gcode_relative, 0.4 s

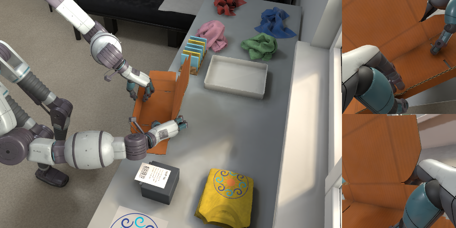R 773 -6 758, -21 79 -58, 92 37 17, 89, tips 24 3 153, 30 113 155, 6 113 154. L 611 77 778, 0 -1 -100, -95 -31 0, 21, tips 21 -34 153, 29 -73 155, 6 -76 155. Base. Camera 1067 -850 1830, -21 63 -75, 95 32 0

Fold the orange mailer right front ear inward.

T1 G91 G1 X0.0 Y0.0 Z0.0 A0.0 B0.0 C0.0 S91.7
T1 M100 (thumb) 0.1 -1.1 -1.1
T2 G91 G1 X2.4 Y0.7 Z-0.1 A0.0 B0.0 C0.0 S5.8
T2 M100 (thumb) -0.3 -5.9 0.0
T2 M100 (index) 0.0 7.1 0.2
T2 M100 (middle) 0.0 6.1 0.1
